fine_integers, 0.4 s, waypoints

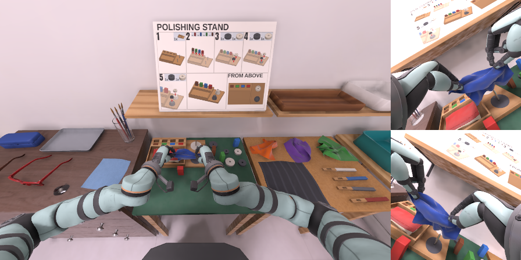R 459 -6 196, 52 38 -76, 83 0 56, 0, tips 14 34 103, 14 45 103, 6 38 53. L 457 91 197, 53 -34 -78, -83 -1 -56, 0, tips 13 -37 105, 13 -48 106, 5 -38 53. Base. Head 0 37. Camera 140 1 642, 72 0 -69, 0 -100 0
45897,-649,19602,18683,21104,10059,0,1357,3368,10264,1403,4487,10337,555,3782,5259,45720,9071,19694,-18775,20830,-9633,0,1348,-3705,10534,1323,-4837,10565,524,-3834,5260,0,0,0,-16,6497

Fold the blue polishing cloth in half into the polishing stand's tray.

46482,-3334,17703,19662,21691,9235,41,1405,4162,9964,1526,3809,10053,553,3782,5247,46307,6402,17848,-19737,21434,-8801,32,1413,-5200,9982,1521,-3523,10034,522,-3830,5244,-5,-6,-1,-19,6497
